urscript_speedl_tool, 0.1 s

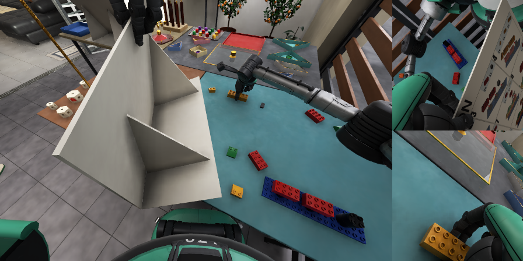R 203 430 516, 0 100 0, 42 0 91, 29, tips 15 23 125, 24 67 125, 6 67 125, -10 41 66, -22 39 59. L -91 76 243, -15 99 9, -84 -17 51, 0, tips 25 -41 124, 23 -54 127, 5 -43 120, -10 -43 56, -22 -42 51. Base. Head 3 44. Camera 1226, -1 82 57, 100 1 0

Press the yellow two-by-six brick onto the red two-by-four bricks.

speedl(in_tool([-0.010, -0.010, -0.100, 0.00, 0.00, -0.09]), a=5) # right
rq_move(216) # right
set_thumb([0.000, 0.012, -0.004]) # right
set_index([0.000, 0.000, 0.000]) # right
set_middle([0.000, 0.000, 0.000]) # right
set_ring([0.000, 0.000, 0.000]) # right
set_little([0.000, 0.000, 0.000]) # right
speedl(in_tool([0.000, 0.000, 0.000, 0.00, 0.00, 0.00]), a=5) # left
rq_move(255) # left
set_thumb([0.000, 0.000, 0.000]) # left
set_index([0.000, 0.000, 0.000]) # left
set_middle([0.000, 0.000, 0.000]) # left
set_ring([0.000, 0.000, 0.000]) # left
set_little([0.000, 0.000, 0.000]) # left
set_base([0.000, 0.000, 0.00])
set_head([0.00, 0.00])
